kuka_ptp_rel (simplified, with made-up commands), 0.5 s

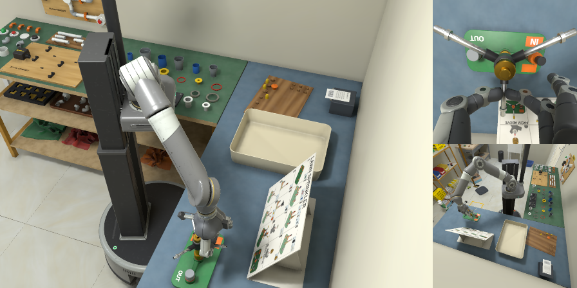R joints 84 47 25 87 -34 54 -139, 325 -578 132, 9 -3 -100, 32 95 0, 2, tips 0 -15 158, 30 94 176, 0 10 161, -30 94 176. Torso joints 828. Base. Camera 337 -1371 1413, 0 70 -71, 100 -1 0

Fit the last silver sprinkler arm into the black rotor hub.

GRIP(7.3)
SET_thumb({thumb_x 0.0, thumb_y -8.5, thumb_z 3.2})
SET_middle({middle_x 0.0, middle_y 11.2, middle_z 5.0})
